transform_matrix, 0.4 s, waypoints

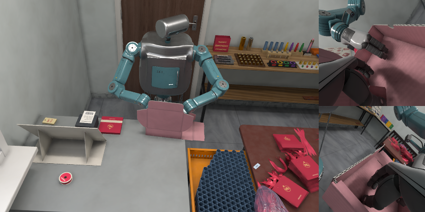R 462 -33 797, 0 0 -100, -3 100 0, 25, tips 16 25 124, 21 64 124, 4 68 125. L 544 39 814, 23 -5 -97, 11 99 -2, 67, tips 15 -6 124, 21 -87 126, 4 -87 125. Base. Camera 1774 -56 2041, -77 1 -64, -2 100 5
right matrix: -0.999 -0.034 0.000 0.462 -0.034 0.999 -0.004 -0.033 0.000 -0.004 -1.000 0.797; gripper: 0.025; thumb: 0.016 0.025 0.124; index: 0.021 0.064 0.124; middle: 0.004 0.068 0.125
left matrix: -0.966 0.114 0.231 0.544 0.106 0.993 -0.049 0.039 -0.235 -0.023 -0.972 0.814; gripper: 0.067; thumb: 0.015 -0.006 0.124; index: 0.021 -0.087 0.126; middle: 0.004 -0.087 0.125
base: 0.000 0.000 0.000

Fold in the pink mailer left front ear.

right matrix: -0.999 -0.034 -0.005 0.461 -0.034 0.999 0.000 -0.034 0.005 0.000 -1.000 0.785; gripper: 0.023; thumb: 0.016 0.028 0.124; index: 0.020 0.065 0.124; middle: 0.004 0.067 0.125
left matrix: -0.957 0.177 0.231 0.553 0.170 0.984 -0.050 0.032 -0.237 -0.009 -0.972 0.814; gripper: 0.064; thumb: 0.015 -0.007 0.124
